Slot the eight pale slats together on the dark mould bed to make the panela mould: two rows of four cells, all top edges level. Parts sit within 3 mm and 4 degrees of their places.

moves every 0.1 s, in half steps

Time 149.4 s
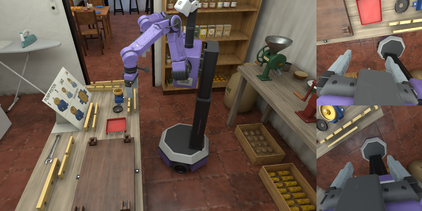C538 R474642583500600500522500598094e507600659 L461653473500600500522500598094e517576531

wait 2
R493502501500500504500
R481504501501502510500
R464508503501504519500
R448508503502506526500e507490499
R431508505501506535500e510488499
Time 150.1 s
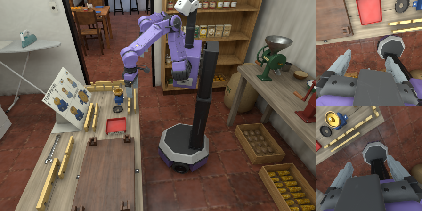C538 R469644583491600501524502597094e508600659 L461653473500600500522500598094e517576531

R416504506501506544500e514484499
R402500507501506551500e514486499
R392492509502504558500e516482500
R383480508501500564500e519480499
R380468506498494570500e521480500
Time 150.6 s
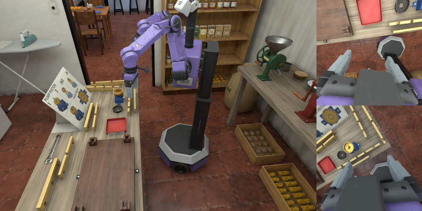C538 R449643585456590503525509596094e510596658 L461653473500600500522500598094e517576531

R382456503499490572500e522480501
R387446497498482574500e524478502
R398438489499474572500e527476501
R415434480499466571500e530474500
R434434470502458565500e532474500
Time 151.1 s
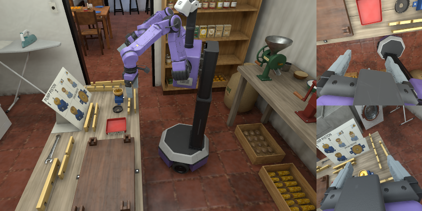C538 R427634584420560495508518598094e515592658 L461653473500600500522500598094e517576531

R457442462505448558500e534474501
R478456458508440548500e535476503
R499472461512436536500e536478506
R515484465515434527500e535480511
R528488474515434515500e533484514
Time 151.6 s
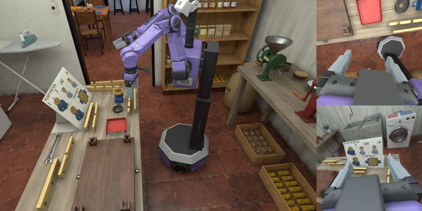C538 R420623575413528459459507591094e523587658 L461654473500600500522500598094e517576531

R537490486515436506500e532488520
R545494502517438498500e531492526
R550504521523442492500e530496528
R554518539528448486500e528498527
R555532561535454478500e529498526
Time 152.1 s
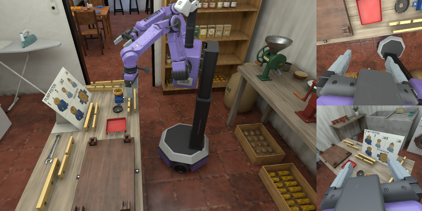C538 R429623576438536430424496565094e529585663 L461654473500600500522500598094e517576531

R558544581541460475500e528498525
R558550601546466471500e528500525
R558556617550474468500e526500524
R555556631553482467500e525500521
R553554644555488467500e523500520
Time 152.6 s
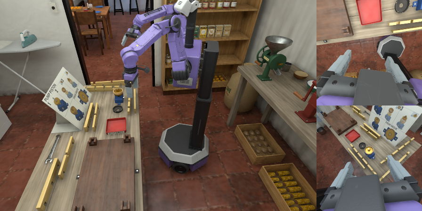C538 R442633597465568436410496544094e536585669 L461653473500600500522500598094e517576531

R551548650557492468500e523502517
R549540654556498469500e521502516
R546532652553502470500e519502515
R544522646550504473500e516502513
R542516638548506476500e515502511
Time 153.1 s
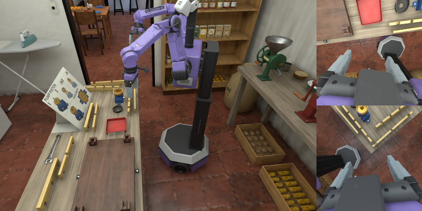C538 R452642628485593466409500541094e540586673 L461653473500600500522500598094e517576531

R539510627544506479500e513502510
R535504614540506481500e511502509
R531500597535506483500e508502507
R524498580528506486500e507502504
R520496562522506489500e505500503
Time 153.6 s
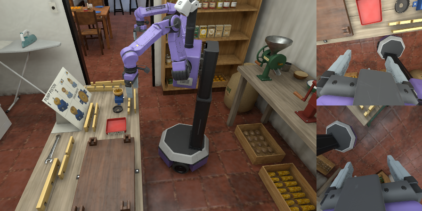C538 R459643650496600491411500545094e543586675 L461653473500600500522500598094e517576531

R514496545516504493500e503500502
R509498525
hold
R501500503
hold
hold
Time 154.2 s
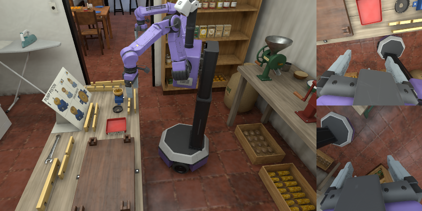C538 R462642657500600500412500547094e544586676 L461654473500600500522500598094e517576531

B499500502
B495500510
B487500524
R502498497 L504500497 B479499540
L507498495 B472499553
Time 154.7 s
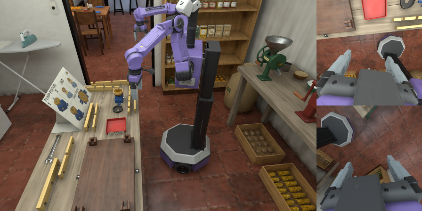C538 R460643651500600499409501542094e542586673 L471654467501600500516500599094e524576528

L510498494 B467498563
R502498497 B463498571
B460497577
R500500500 L502500501 B458497579
B458497579
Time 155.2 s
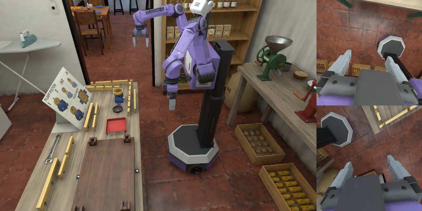C538 R463643620500600500402500518094e536586662 L520654444500600500491500600094e555576517

B460497575
B463497569
B468498559
B474499547
R496502503 L495498502 B481499534
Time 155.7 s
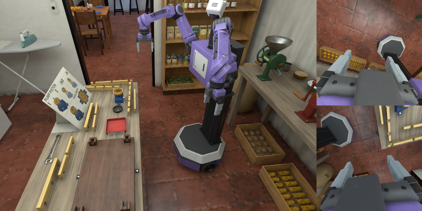C538 R473642594500600500400500495094e533586652 L569654436500600500469500595094e585576515

R496502503 B488499522
R496502503 L493500501
R496502503
hold
hold
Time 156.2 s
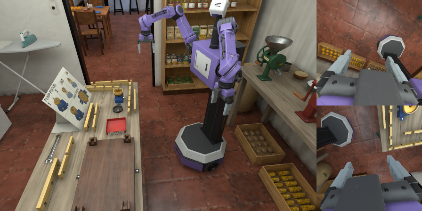C538 R475643590500600500400500491094e534586651 L576654436500600500465500594094e590576516

hold
hold
hold
hold
hold
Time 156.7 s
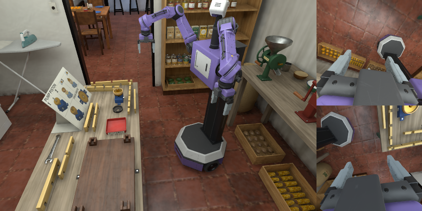C538 R475642590500600500400500491094e534586651 L576654436500600500465500594094e590576516

hold
hold
R490518490497500501460 B500500500
R473540478494500499460
R456568464489500499460
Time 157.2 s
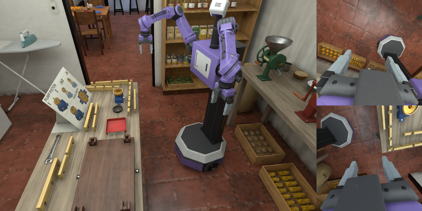C538 R474645589500600498400500491055e532587650 L576653436500600500465500594094e590576516

R443584454487500499476
R435596448485500498500
R432602446482500499500
R431604443482500499500
R431604443481502501500
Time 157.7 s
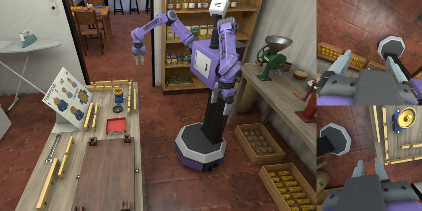C538 R460664578502599488400501491031e518595643 L576653436500600500465500594094e590576516

R431604443483502502500
R431604443481502501500
R433606444482500499500e439582457
R433608447482500499500e444588457
R443608454484500500500e453588465
